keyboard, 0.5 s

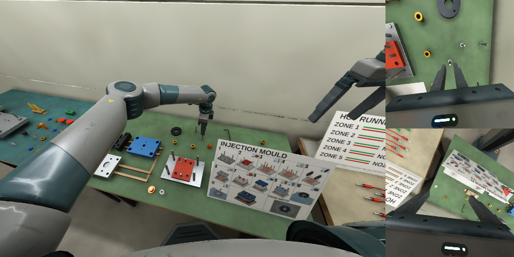R 451 280 304, 0 100 0, -100 0 -10, 128. L 64 596 515, 0 100 0, 24 0 97, 24. Base. Camera 1542, 0 74 67, 100 0 0

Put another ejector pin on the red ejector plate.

L> f18 w2
